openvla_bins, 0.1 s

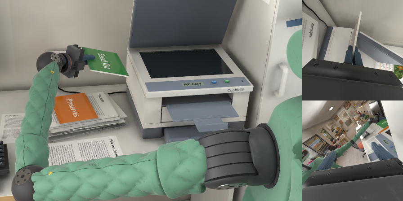R 470 -249 1597, -96 19 -19, -21 -7 98, 110. L -226 -157 1891, 59 -16 79, 30 -87 -40, 4. Camera 1044, 4 -87 -49

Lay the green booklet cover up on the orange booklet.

128 128 128 128 128 128 255 114 141 131 127 124 130 1
